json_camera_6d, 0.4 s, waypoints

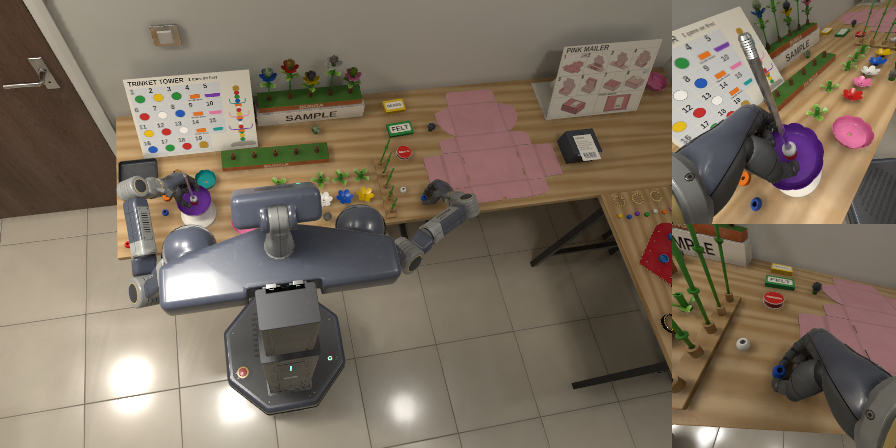R 334 -101 1905, -50 32 80, 8 -91 41, 10, tips 15 27 125, 15 61 125, 6 44 72, -10 40 63, -21 39 57. L -480 -91 1700, 32 51 80, -34 85 -41, 29, tips 16 -16 125, 15 -77 125, 6 -43 74, -10 -40 66, -22 -39 59. Base. Camera 1685, 8 -40 -91
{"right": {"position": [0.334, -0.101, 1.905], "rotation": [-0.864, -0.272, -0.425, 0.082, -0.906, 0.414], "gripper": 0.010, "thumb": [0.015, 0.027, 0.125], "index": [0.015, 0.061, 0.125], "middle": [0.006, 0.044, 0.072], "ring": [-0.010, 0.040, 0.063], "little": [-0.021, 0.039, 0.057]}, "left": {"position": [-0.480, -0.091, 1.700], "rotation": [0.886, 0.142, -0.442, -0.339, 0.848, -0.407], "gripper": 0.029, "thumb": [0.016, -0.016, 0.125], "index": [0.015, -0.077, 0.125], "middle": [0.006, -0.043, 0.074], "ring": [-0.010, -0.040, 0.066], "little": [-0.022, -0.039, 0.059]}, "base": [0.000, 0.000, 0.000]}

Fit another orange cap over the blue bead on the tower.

{"right": {"position": [0.328, -0.129, 1.839], "rotation": [-0.866, -0.262, -0.425, 0.075, -0.910, 0.408], "gripper": 0.000, "thumb": [0.016, 0.035, 0.124], "index": [0.016, 0.055, 0.124], "middle": [0.006, 0.044, 0.068], "ring": [-0.010, 0.040, 0.061], "little": [-0.021, 0.040, 0.055]}, "left": {"position": [-0.517, -0.112, 1.672], "rotation": [0.915, 0.053, -0.399, -0.230, 0.882, -0.411], "gripper": 0.029, "thumb": [0.015, -0.016, 0.125], "index": [0.015, -0.077, 0.125], "middle": [0.006, -0.043, 0.074], "ring": [-0.010, -0.040, 0.065], "little": [-0.021, -0.039, 0.058]}, "base": [0.000, 0.000, 0.001]}
